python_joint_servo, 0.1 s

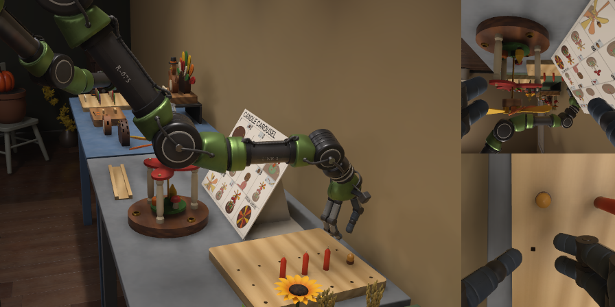R joints 37 28 63 15 -51 154, 598 -580 97, 3 -5 -100, -96 29 -4, 28, tips 0 -23 145, 12 22 146, -12 22 147. L joints 15 41 43 71 -83 151, 661 165 222, -33 -79 -51, 90 -43 9, 90, tips 0 54 145, 12 -53 146, -12 -53 146. Torso joints 705. Base. Camera -493 -1123 685, 73 61 -32, 65 -76 3
right.servo_j([0.639, 0.481, 1.103, 0.262, -0.884, 2.695])
right.gripper.move(0.028)
right.move_thumb(0.000, -0.023, 0.145)
right.move_index(0.012, 0.022, 0.146)
right.move_middle(-0.012, 0.022, 0.147)
left.servo_j([0.254, 0.707, 0.753, 1.239, -1.445, 2.633])
left.gripper.move(0.090)
left.move_thumb(0.000, 0.054, 0.145)
left.move_index(0.012, -0.053, 0.146)
left.move_middle(-0.012, -0.053, 0.146)
torso.move(0.705)
base.move(0.000, 0.000, 0.000)

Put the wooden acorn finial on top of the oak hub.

right.servo_j([0.702, 0.550, 0.944, 0.229, -0.822, 2.778])
right.move_thumb(0.000, -0.023, 0.146)
right.move_middle(-0.012, 0.022, 0.146)
left.servo_j([0.254, 0.709, 0.750, 1.239, -1.445, 2.632])
left.move_thumb(0.000, 0.055, 0.145)
